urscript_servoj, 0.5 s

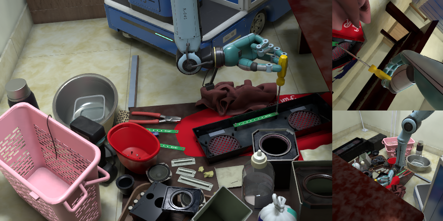R joints -54 83 49 43 -81 -89 -87, 380 594 226, -12 99 1, -99 -12 -3, 16, tips 18 40 147, 28 74 149, 8 74 149, -12 52 66, -26 49 61. Camera 1322 1164 1002, -50 -58 -65, -70 71 -10
servoj([-0.9375, 1.4546, 0.8559, 0.7455, -1.4055, -1.5453, -1.5204])
rq_move(218)
set_thumb([0.018, 0.040, 0.147])
set_index([0.028, 0.074, 0.149])
set_middle([0.008, 0.074, 0.149])
set_ring([-0.012, 0.052, 0.066])
set_little([-0.026, 0.049, 0.061])

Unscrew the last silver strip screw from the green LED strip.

servoj([-1.0873, 1.3801, 0.9977, 0.8504, -0.8309, -1.6137, -1.6663])
rq_move(251)
set_thumb([0.023, 0.069, 0.135])
set_index([0.026, 0.057, 0.143])
set_middle([0.006, 0.059, 0.142])
set_little([-0.025, 0.049, 0.062])
